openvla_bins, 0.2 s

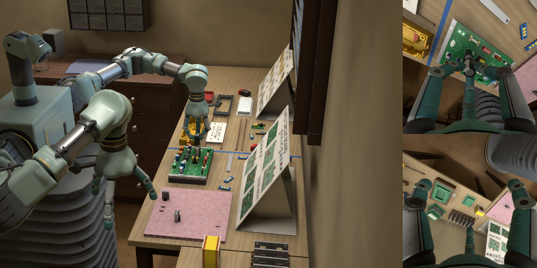R -191 159 1153, 0 89 46, 14 -45 88, 142, tips 0 -82 147, 71 41 147, -71 41 147. L -16 4 1902, 0 89 45, 81 27 -53, 20, tips 0 18 146, 16 -9 147, -16 -9 147. Base. Camera 984, 0 -89 -46

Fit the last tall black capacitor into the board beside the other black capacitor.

128 128 128 128 128 128 255 128 128 128 128 128 128 128 128 128 131 132 150 128 101 114 9 128 128 128 128 128 128 128 128 128 128 128 128
